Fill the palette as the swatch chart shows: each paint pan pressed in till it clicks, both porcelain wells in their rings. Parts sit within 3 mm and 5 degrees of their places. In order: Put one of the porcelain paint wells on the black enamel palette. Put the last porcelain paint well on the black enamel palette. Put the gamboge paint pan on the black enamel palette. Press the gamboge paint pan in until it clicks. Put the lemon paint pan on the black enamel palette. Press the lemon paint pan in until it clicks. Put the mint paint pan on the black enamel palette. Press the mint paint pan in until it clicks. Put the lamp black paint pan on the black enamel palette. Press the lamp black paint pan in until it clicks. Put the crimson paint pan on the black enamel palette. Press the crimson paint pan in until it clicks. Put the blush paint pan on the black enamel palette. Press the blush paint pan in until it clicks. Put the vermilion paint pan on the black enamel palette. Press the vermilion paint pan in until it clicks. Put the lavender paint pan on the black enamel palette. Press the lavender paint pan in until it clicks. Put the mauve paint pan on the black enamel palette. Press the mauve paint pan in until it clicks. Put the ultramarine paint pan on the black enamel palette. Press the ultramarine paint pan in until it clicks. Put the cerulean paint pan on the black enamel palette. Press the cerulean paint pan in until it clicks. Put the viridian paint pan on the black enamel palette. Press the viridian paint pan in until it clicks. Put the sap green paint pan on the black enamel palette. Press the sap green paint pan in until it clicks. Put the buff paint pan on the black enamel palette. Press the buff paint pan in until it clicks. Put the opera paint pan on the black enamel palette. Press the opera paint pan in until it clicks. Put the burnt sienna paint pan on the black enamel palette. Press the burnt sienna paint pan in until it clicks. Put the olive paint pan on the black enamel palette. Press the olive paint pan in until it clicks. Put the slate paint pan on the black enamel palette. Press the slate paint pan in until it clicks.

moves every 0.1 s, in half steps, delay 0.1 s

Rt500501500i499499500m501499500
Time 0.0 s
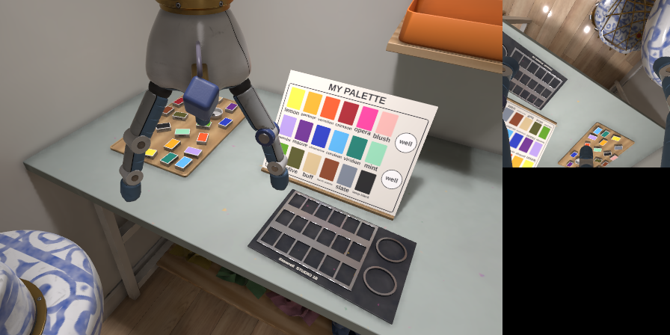C540 R491559316499600500408499538142t500418647i571541647m429541647e422485275

Rt500503500i495497501m505497501
Rt500505501i479488506m521488506
Rt500506501i479488505m521488505
Rt500507501i479488504m521488504
Rt500506501i479488501m521488501
Rt500507500i479488499m521488499
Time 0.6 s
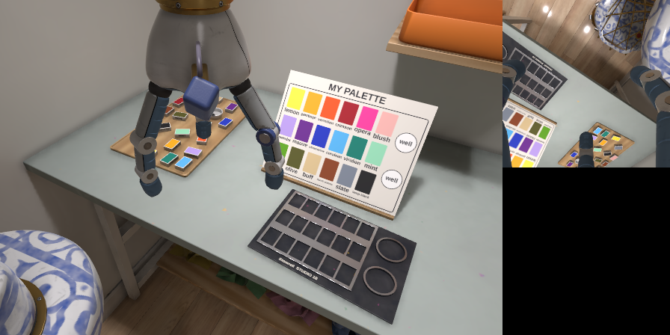C540 R491559316499600500408499538106t500427648i547527652m453527652e422485275

Rt500507500i479488498m521488498
Rt500508500i481489497m519489497
Rt500511499i483490496m517490496
Rt500511499i485491496m515491496
hold
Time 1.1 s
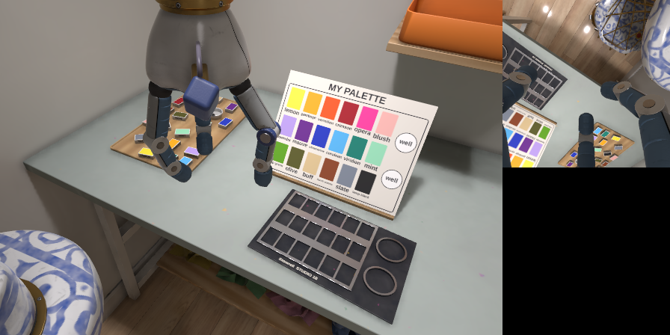C540 R491559316499600500408499538057t500438648i520512650m480512650e422485275

Rt500504499i494497498m506497498
hold
R500504500
R500512500e500512500
R500524500e500526500
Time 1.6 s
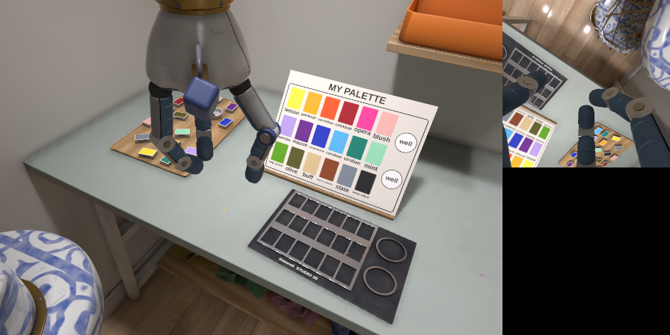C540 R491559316499600500408499538036t500446647i510506647m490506647e422486275

R500536500e500538500
R500546500e500542500
R500552500e501544502
R500550500e500544500
R500544500e500544500
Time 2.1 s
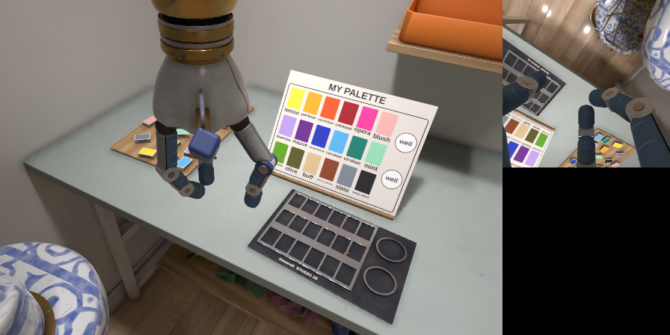C540 R491569316499600500408499538036t500446647i510506647m490506647e422494275

R500542500e500544500
R500542500e500544500
R500544500e500544500
R500544500e500544500
R500542500e500542500
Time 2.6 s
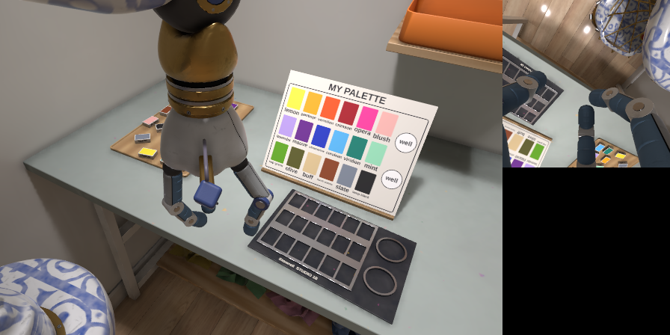C540 R491582316499600500408499538036t500446647i510506647m490506647e422508275

R500540500e500542500
R500542500e500542500
R500542500e500542500
R500540500e500542500
R500538500e500542500
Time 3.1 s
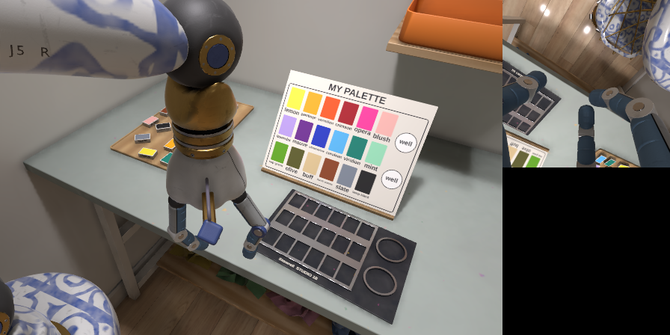C540 R491592316499600500408499538036t500446647i510506647m490506647e422517275

R500538500e501542498
R500532500e501544498
R500520500e499532498
hold
hold
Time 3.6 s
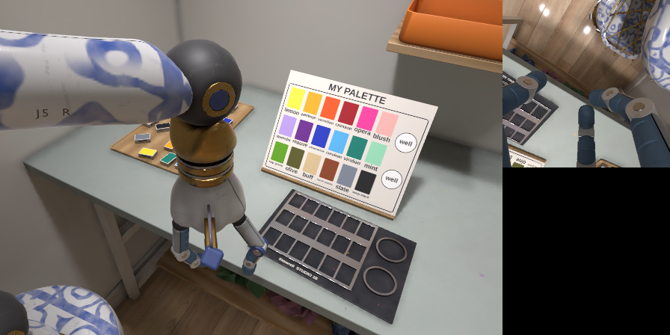C540 R491601316499600500408499538036t500446647i510506646m490506647e422528275

hold
hold
hold
B503501500
B510502500
B519504500
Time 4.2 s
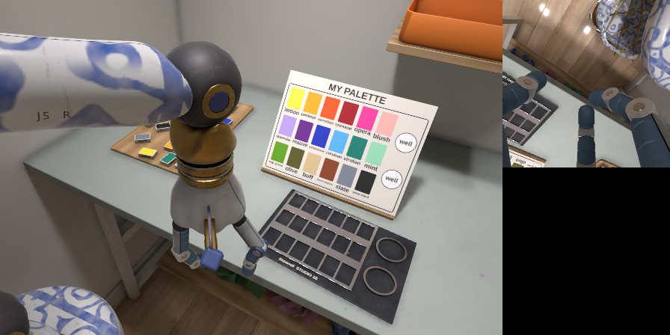C540 R491601316499600500408499538036t500446647i510506647m490506647e422528275

B528506500
B536507500
B542508500
B546510500
B548511500
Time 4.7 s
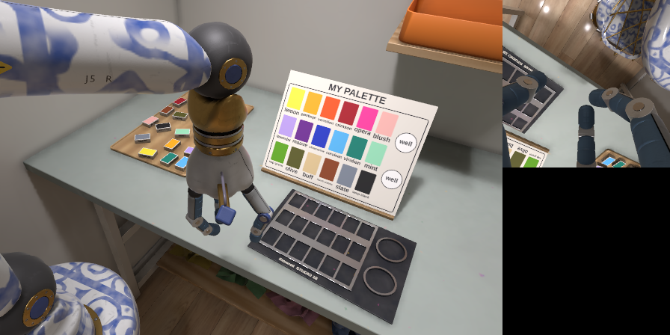C540 R495601335499600500408499538036t500446647i510506647m490506646e426528296

B549510500
B549509500
B545509500
B540509500
B534507500
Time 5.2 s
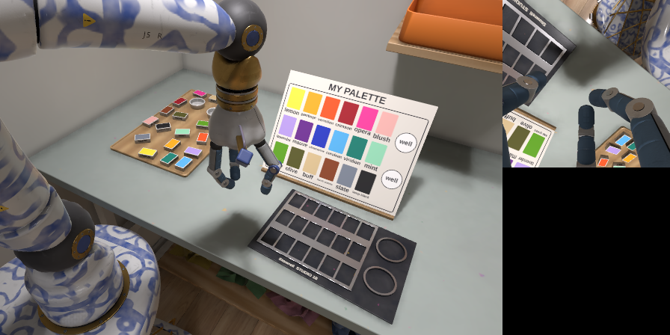C540 R499601357499600500408499538036t500446647i510506646m490506646e430528316

B526505500
B516503500
B508502500
hold
hold
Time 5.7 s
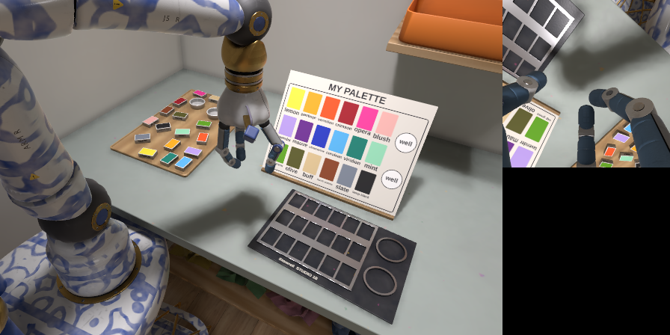C540 R501601369499600500408499538036t500446647i510506646m490506646e432528328

hold
R495504517500514500500t500518500i521512500m479512500
R489508536500530500500
R482512561500542500500
R475516578500548500500
